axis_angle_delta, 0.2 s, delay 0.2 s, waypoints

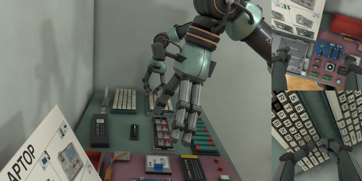R 325 -675 850, 11 -9 -99, 80 -59 14, 13, tips 0 -14 143, 12 16 147, -12 15 147. L 539 240 1038, 31 0 -95, 0 -100 0, 126, tips 0 75 145, 12 -74 147, -12 -74 147. Base. Camera 730 820 1255, -21 -94 -26, -98 20 5

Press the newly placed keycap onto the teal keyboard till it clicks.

right position: 0.1 0.0 -0.3; rotation: 0.25 -0.68 0.69 0.4; gripper: 1.7; thumb: 0.0 -0.4 0.3; index: 0.0 0.0 0.0; middle: 0.0 0.0 0.0
left position: 0.1 -0.1 0.0; rotation: -0.04 1.00 -0.01 0.7
base: 0.0 0.0 0.1
